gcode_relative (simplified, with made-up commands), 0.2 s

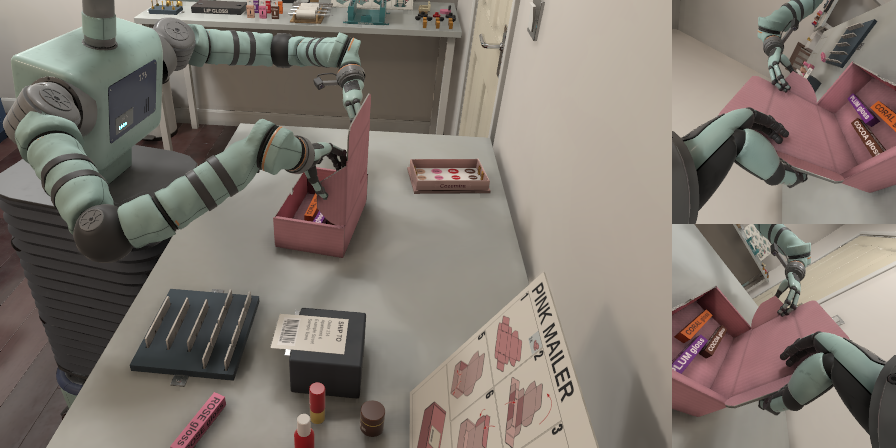R 603 -107 182, 34 26 -90, 23 91 34, 55, tips 12 5 104, 18 73 105, 3 73 105. L 602 124 182, 34 -25 -91, -25 91 -34, 48, tips 12 -9 105, 18 -71 106, 4 -70 105. Base. Camera 848 -1017 726, -21 80 -56, 97 26 1

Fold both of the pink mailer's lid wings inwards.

T1 G91 G1 X-3.5 Y6.6 Z-0.4 A-0.2 B0.6 C-6.0 S54.6
T2 G91 G1 X-3.0 Y-6.3 Z0.3 A0.1 B0.2 C6.4 S49.9
T2 M100 (thumb) -0.2 -2.1 0.0
T2 M100 (index) 0.0 1.9 0.0
T2 M100 (middle) 0.6 2.5 0.8
